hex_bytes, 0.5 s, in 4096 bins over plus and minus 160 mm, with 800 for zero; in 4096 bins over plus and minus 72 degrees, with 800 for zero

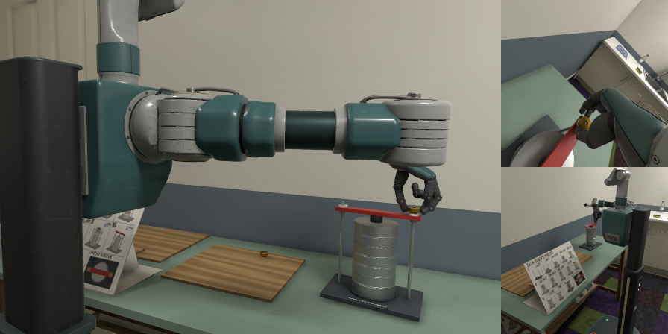R 397 171 826, -1 100 1, 98 1 -21, 25, tips 16 28 123, 23 69 125, 6 68 124, -10 40 65, -21 39 59. Base. Camera 416, 0 10 100, 100 -2 0

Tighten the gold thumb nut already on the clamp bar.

8007EE7E87FF8024BBC1A7FB7EF80380277F8048007957FF8018068097FE80180A800800800
